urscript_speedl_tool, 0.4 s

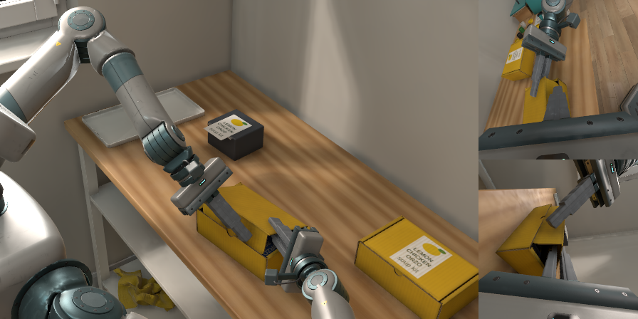R 104 928 1030, -31 20 93, 24 -93 28, 8. L 38 919 991, 65 72 -25, -65 36 -66, 0. Base. Camera 1034, 2 59 81, 100 -3 0

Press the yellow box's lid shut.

speedl(in_tool([0.000, 0.000, -0.001, 0.00, 0.00, 0.00]), a=5) # right
rq_move(254) # right
speedl(in_tool([-0.008, -0.061, -0.094, -0.35, 0.02, -0.26]), a=5) # left
rq_move(255) # left
set_base([0.000, 0.000, 0.000])
